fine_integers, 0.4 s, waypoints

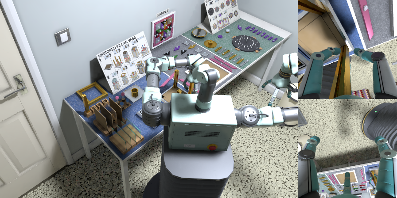R 304 -451 255, 0 0 -100, 0 100 0, 142, tips 0 -82 147, 71 41 147, -71 41 147. L 518 -31 69, 0 0 -100, 76 -65 0, 40, tips 0 27 147, 24 -14 147, -25 -14 146. Base. Camera -768 202 1329, 68 3 -73, 5 -100 1
30377,-45142,25455,-2,-31395,-3,14210,0,-8185,14667,7071,4081,14674,-7074,4082,14672,51820,-3138,6870,-28502,-13126,-35,4017,0,2734,14655,2442,-1428,14691,-2475,-1439,14646,0,0,0

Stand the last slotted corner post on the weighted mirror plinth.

30384,-45149,25451,-3,-31396,-8,14210,0,-8180,14669,7068,4079,14675,-7068,4079,14675,51486,-1924,17352,-28509,-13127,-37,4060,0,2745,14585,2409,-1424,14696,-2458,-1447,14668,-14,9,1
